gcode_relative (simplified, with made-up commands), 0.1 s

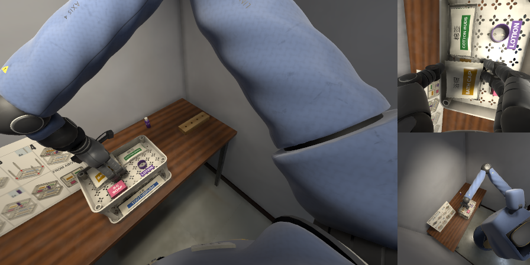R 533 225 194, 27 -6 -96, -84 -50 -21, 84, tips 0 -53 177, 15 53 178, -15 53 178. Base. Head -15 47. Camera 133 -22 709, 66 -18 -73, -27 -96 0

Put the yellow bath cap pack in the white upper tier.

G91 G1 X0.1 Y-0.1 Z-0.4 A0.0 B0.0 C0.0 S85.8
M100 (thumb) 0.0 -1.4 0.0
M100 (index) 0.0 1.4 0.0
M100 (middle) 0.0 1.4 0.2
